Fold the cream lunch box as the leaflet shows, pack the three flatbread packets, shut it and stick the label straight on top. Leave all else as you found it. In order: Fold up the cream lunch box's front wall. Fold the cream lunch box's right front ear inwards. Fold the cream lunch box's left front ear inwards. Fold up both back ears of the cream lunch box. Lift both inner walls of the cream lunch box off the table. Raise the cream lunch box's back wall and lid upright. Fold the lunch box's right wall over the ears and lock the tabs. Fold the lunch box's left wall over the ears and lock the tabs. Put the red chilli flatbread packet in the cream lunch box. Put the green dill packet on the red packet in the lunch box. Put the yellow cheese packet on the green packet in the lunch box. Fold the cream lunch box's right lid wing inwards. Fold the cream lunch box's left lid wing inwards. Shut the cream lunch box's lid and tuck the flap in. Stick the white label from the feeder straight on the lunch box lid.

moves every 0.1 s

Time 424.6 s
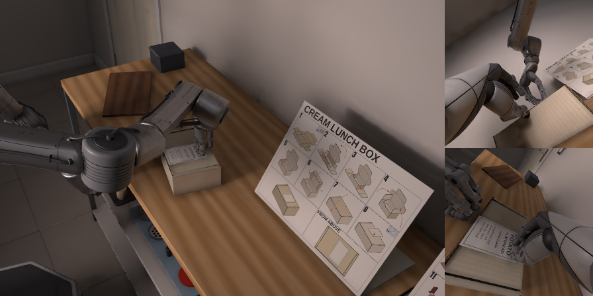C538 R489711524500600500485500599010t516537635i525563635m507564636r489564631e448645428 L457709518587534535466594495021t515468634i525431635m507431635r488430631e343717562

L502508506
hold
Rt499494501 L501501501
hold
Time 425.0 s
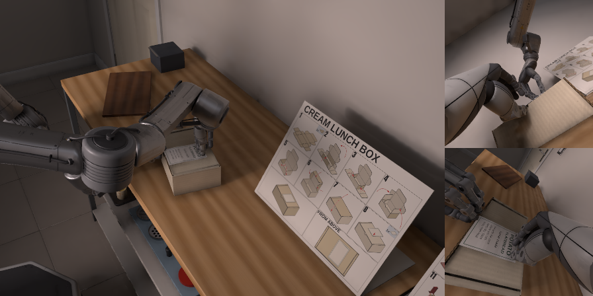C538 R489711524500600500485500599010t516537635i525563635m507564636r489564631e448645428 L457711520587534535466594494021t515468634i525431635m507431635r488430631e343717562

hold
L501500502
Rm500502501 L503500503
L505500504
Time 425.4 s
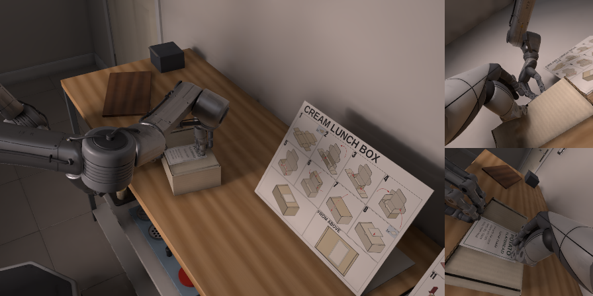C538 R489711524500600500485500599010t516537634i525563635m507564636r489564631e448645428 L458711520587534535466594494021t515468634i525431635m507431635r488430631e343717563

L505500504
L503499503
Rm500502500 L502497502
L502496502t500499500
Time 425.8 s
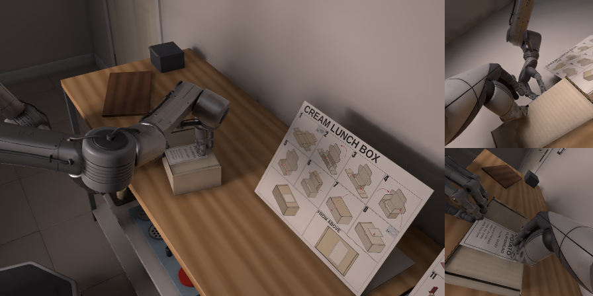C538 R489711523500600500485500599010t516538634i525563635m507564635r489564631e448645428 L459711521587534535466594494023t515471635i525431635m507431635r488430631e344717563

L502496502
Rt499494501 L502496501t501496499
L502496501
Rm500500501 L502496501t501493499
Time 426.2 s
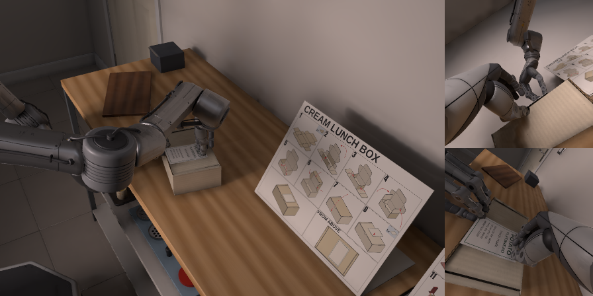C538 R489711524500600500485500599010t516538634i525563635m507565635r489564631e448645428 L460709522587534535466594494021t515468634i525431635m507431635r488430631e345716563

Rt499497501m500501500 L502497501
R499507498t500504499i499497499m500499499 L502497501t500500501
Rt501509497i499495498m500498499 Lt500501500
Rt501512496i499493498m500496499 L500498500
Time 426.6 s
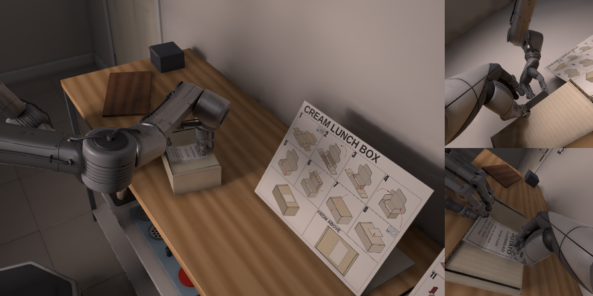C538 R490711523500600500485500599005t517540633i524560634m506563634r489564631e448645428 L461708522587534535466594494020t516467634i525431635m507431635r488430631e345716563

Rt501512496 L500499500t500501500
Rt500511497i499496499
Rt500507498
Rt500505499i500499500
Rt499502500i500501501
